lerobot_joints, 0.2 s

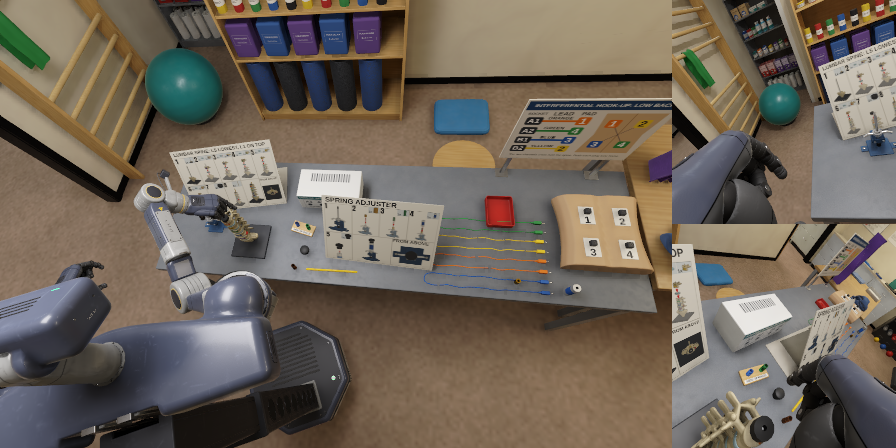R joints -51 58 47 60 -78 -109 92, 522 -76 316, 0 0 -100, -4 -100 0, 71, tips 15 -12 123, 16 103 125, 6 44 75, -10 40 66, -21 39 59. L joints 105 73 -101 116 74 -39 15, 423 333 343, 17 -26 -95, -98 0 -17, 30, tips 15 -16 124, 15 -78 125, 7 -43 74, -10 -40 66, -21 -39 59. Torso joints 747. Base. Camera -120 -440 1305, 42 0 -91, -30 -94 -14
{"right_j1.pos": -51.4, "right_j2.pos": 58.3, "right_j3.pos": 46.7, "right_j4.pos": 59.6, "right_j5.pos": -77.7, "right_j6.pos": -108.6, "right_j7.pos": 92.3, "right_grip.pos": 73, "right_thumb_x.pos": 15.2, "right_thumb_y.pos": -12.0, "right_thumb_z.pos": 123.0, "right_index_x.pos": 15.6, "right_index_y.pos": 103.3, "right_index_z.pos": 124.5, "right_middle_x.pos": 6.4, "right_middle_y.pos": 43.7, "right_middle_z.pos": 74.6, "right_ring_x.pos": -9.9, "right_ring_y.pos": 40.2, "right_ring_z.pos": 66.0, "right_little_x.pos": -21.0, "right_little_y.pos": 39.3, "right_little_z.pos": 59.2, "left_j1.pos": 105.1, "left_j2.pos": 72.8, "left_j3.pos": -101.2, "left_j4.pos": 115.7, "left_j5.pos": 73.5, "left_j6.pos": -38.7, "left_j7.pos": 14.6, "left_grip.pos": 31, "left_thumb_x.pos": 15.4, "left_thumb_y.pos": -15.6, "left_thumb_z.pos": 124.2, "left_index_x.pos": 15.2, "left_index_y.pos": -77.8, "left_index_z.pos": 125.2, "left_middle_x.pos": 6.6, "left_middle_y.pos": -43.3, "left_middle_z.pos": 74.3, "left_ring_x.pos": -9.6, "left_ring_y.pos": -40.1, "left_ring_z.pos": 65.7, "left_little_x.pos": -21.2, "left_little_y.pos": -38.7, "left_little_z.pos": 59.2, "t1.pos": 747.3, "forward.pos": 0.0, "left.pos": 0.0, "turn_left.pos": 0.0}

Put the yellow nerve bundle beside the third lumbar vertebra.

{"right_j1.pos": -50.7, "right_j2.pos": 58.8, "right_j3.pos": 46.3, "right_j4.pos": 58.9, "right_j5.pos": -77.8, "right_j6.pos": -108.2, "right_j7.pos": 91.9, "right_grip.pos": 70, "right_thumb_x.pos": 15.2, "right_thumb_y.pos": -6.6, "right_thumb_z.pos": 123.9, "right_index_x.pos": 15.5, "right_index_y.pos": 100.8, "right_index_z.pos": 124.7, "right_middle_x.pos": 6.4, "right_middle_y.pos": 43.7, "right_middle_z.pos": 74.5, "right_ring_x.pos": -10.0, "right_ring_y.pos": 40.1, "right_ring_z.pos": 65.9, "right_little_x.pos": -21.4, "right_little_y.pos": 39.3, "right_little_z.pos": 58.5, "left_j1.pos": 105.1, "left_j2.pos": 72.8, "left_j3.pos": -101.2, "left_j4.pos": 115.7, "left_j5.pos": 73.5, "left_j6.pos": -38.7, "left_j7.pos": 14.6, "left_grip.pos": 32, "left_thumb_x.pos": 15.5, "left_thumb_y.pos": -15.5, "left_thumb_z.pos": 124.1, "left_index_x.pos": 15.2, "left_index_y.pos": -77.8, "left_index_z.pos": 125.2, "left_middle_x.pos": 6.6, "left_middle_y.pos": -43.3, "left_middle_z.pos": 74.4, "left_ring_x.pos": -9.7, "left_ring_y.pos": -40.0, "left_ring_z.pos": 65.7, "left_little_x.pos": -21.0, "left_little_y.pos": -38.8, "left_little_z.pos": 59.1, "t1.pos": 747.4, "forward.pos": 0.0, "left.pos": -0.2, "turn_left.pos": 0.0}
